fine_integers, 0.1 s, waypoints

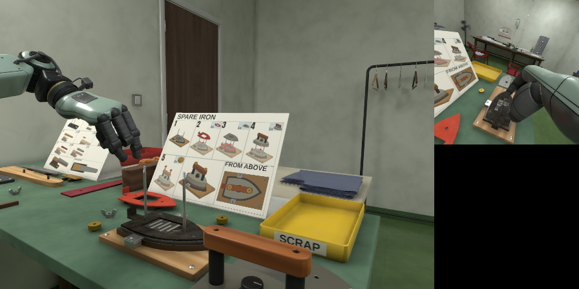R 619 -9 1018, 35 -25 -90, -12 -97 22, 12, tips 20 34 149, 21 78 150, 8 53 90, -13 48 80. Base. Camera 165 -450 1108, 89 44 -12, 44 -90 0
61865,-872,101806,28509,-1155,5405,1175,1960,3435,14884,2070,7782,15002,811,5258,8959,-1334,4840,8003,0,0,0

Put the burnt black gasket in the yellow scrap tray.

61947,-695,95440,28028,-4007,5814,1183,1963,3465,14928,2054,7816,15002,728,5268,8923,-1284,4836,7971,-16,0,-2
